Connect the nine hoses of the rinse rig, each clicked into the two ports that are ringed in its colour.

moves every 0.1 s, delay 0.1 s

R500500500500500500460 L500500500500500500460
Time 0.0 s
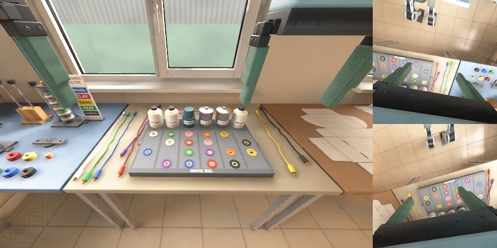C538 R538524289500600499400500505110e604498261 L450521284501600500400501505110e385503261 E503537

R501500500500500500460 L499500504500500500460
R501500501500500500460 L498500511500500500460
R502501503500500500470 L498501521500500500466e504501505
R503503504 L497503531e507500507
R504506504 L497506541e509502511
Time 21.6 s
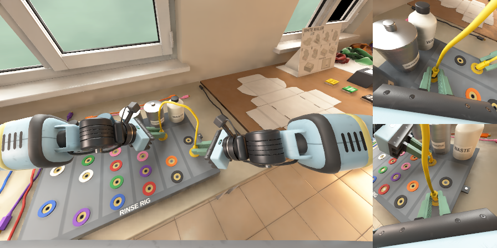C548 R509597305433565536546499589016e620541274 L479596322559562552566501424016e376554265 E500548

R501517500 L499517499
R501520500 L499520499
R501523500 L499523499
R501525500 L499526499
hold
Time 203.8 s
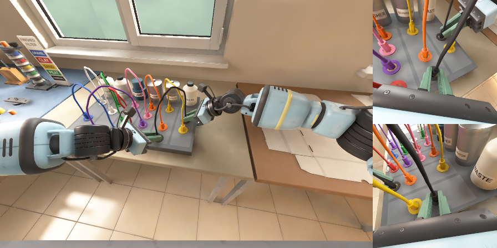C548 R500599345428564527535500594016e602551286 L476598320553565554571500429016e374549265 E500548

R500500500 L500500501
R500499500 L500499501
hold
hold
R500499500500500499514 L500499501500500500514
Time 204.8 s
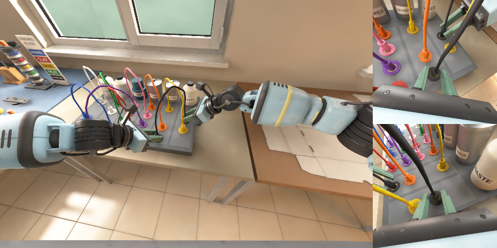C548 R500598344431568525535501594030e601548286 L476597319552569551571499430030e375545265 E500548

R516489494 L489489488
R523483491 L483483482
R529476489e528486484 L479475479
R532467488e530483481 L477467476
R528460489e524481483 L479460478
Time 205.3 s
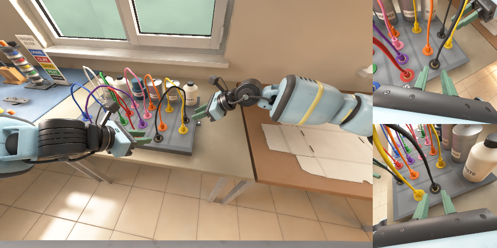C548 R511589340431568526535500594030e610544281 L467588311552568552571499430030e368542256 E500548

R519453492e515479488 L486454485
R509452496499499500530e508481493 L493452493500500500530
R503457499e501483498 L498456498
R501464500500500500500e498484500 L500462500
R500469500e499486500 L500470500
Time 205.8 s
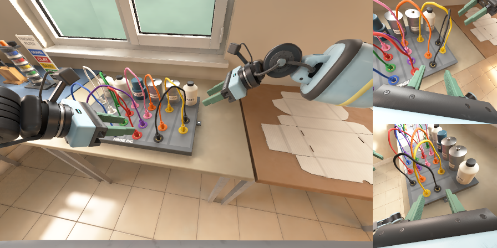C548 R519565337431568525534501594060e618535275 L462564305551568552571500430054e363533245 E500548

R500479500e498492501 L500479500
R499485500e498494500 L500485501
R499492501 L500491501
R500498501
L500500500
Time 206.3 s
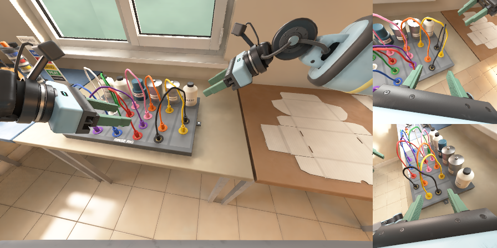C548 R518557338431568525535501594060e617530275 L461556306551569552571500430060e363529245 E500548

hold
hold
hold
hold
hold
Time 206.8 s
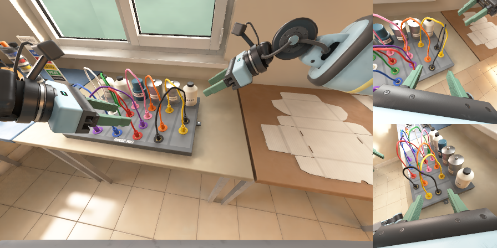C548 R518557338431568525535501594060e617530275 L461556306551569552571500430060e363529245 E500548

hold
hold
hold
hold
hold
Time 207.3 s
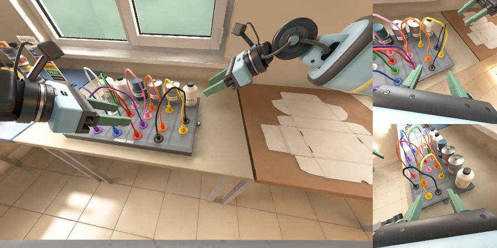C548 R518557338431568525535501594060e617530275 L461556306551569552571500430060e363529245 E500548

done
